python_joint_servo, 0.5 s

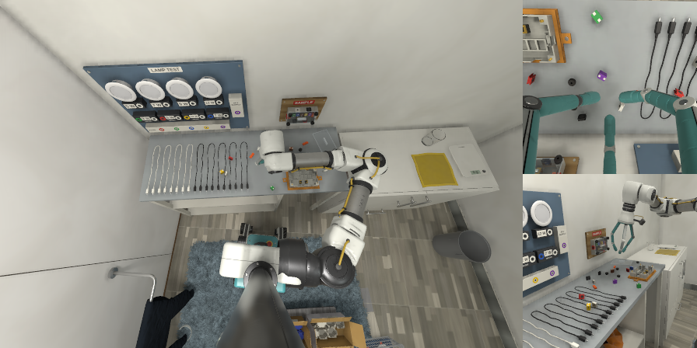R joints 88 28 -78 133 79 -101 32, 491 18 204, 23 5 -97, 33 93 13, 29, tips 0 -22 198, 18 10 197, -18 10 197. Torso joints 340. Base. Camera 108 7 1041, 34 4 -94, 10 -99 0
arm.servo_j([1.542, 0.496, -1.354, 2.317, 1.378, -1.757, 0.558])
arm.gripper.move(0.029)
arm.move_thumb(0.000, -0.022, 0.198)
arm.move_index(0.018, 0.010, 0.197)
arm.move_middle(-0.018, 0.010, 0.197)
torso.move(0.340)
base.move(0.000, 0.000, 0.000)

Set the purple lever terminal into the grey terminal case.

arm.servo_j([1.486, 0.517, -1.424, 2.210, 1.352, -1.677, 0.166])
arm.gripper.move(0.025)
arm.move_thumb(0.000, -0.022, 0.200)
arm.move_index(0.020, 0.011, 0.199)
arm.move_middle(-0.020, 0.011, 0.199)
